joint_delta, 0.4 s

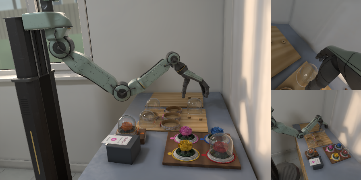R joints -15 42 84 0 -89 1, 773 203 118, 0 0 -100, 97 24 0, 105, tips 19 -6 149, 27 118 150, 5 118 150, -16 119 146. Torso joints 564. Base. Camera 750 -1186 550, -22 94 -27, 97 21 -8

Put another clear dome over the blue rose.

R501492492501517500501t500500500i500500500m500500500r500500500 B500500500
